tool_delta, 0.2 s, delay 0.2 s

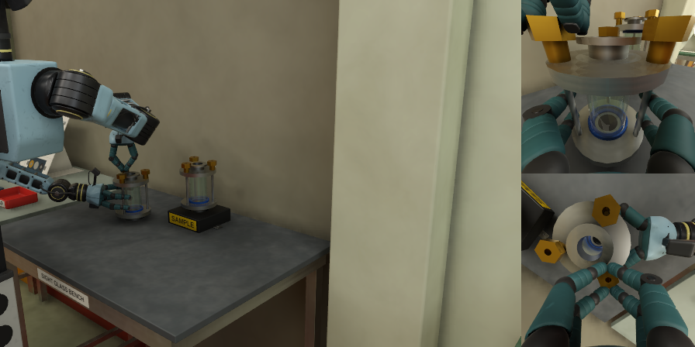R -471 443 1691, 0 100 0, -99 0 -12, 0, tips 19 -8 130, 19 6 129, -19 10 130, -19 -7 129. L -456 543 1650, 97 17 16, 16 0 -99, 84, tips 19 49 131, 19 -51 132, -19 -51 132, -19 50 132. Base. Camera 617, 0 27 96, 100 0 0

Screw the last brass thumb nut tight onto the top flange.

R500500500500500570500t499508496i500493497m500487494r500505497 L500500500500500500485t500480500i500532499m499529499r500474499 B500500500
